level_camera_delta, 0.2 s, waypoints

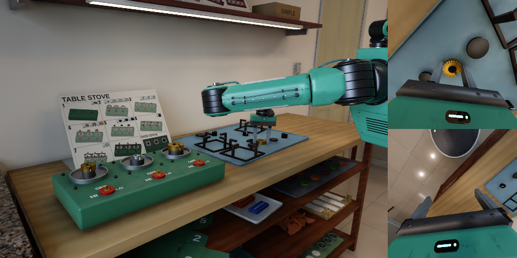R 776 86 1220, 0 100 0, -100 0 -8, 110. L 311 362 1228, 0 100 0, -100 0 9, 45. Base. Camera 381, 0 24 97, 100 0 0

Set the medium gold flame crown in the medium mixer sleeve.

R500500500 L500496499500500500490 B500500500
